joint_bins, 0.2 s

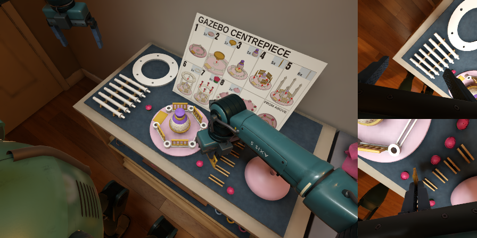R joints 97 42 -109 109 -86 78 11, 412 -168 87, -7 -3 -100, 82 -57 -4, 4. L joints 102 68 -89 100 -83 101 -117, 439 364 229, 0 -1 -100, 50 -86 1, 110. Torso joints 372. Base. Camera 168 -213 647, 43 30 -85, 57 -82 0

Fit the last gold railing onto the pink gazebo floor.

125 114 133 108 140 131 163 0 128 128 128 128 128 128 128 255 128 128 128 128
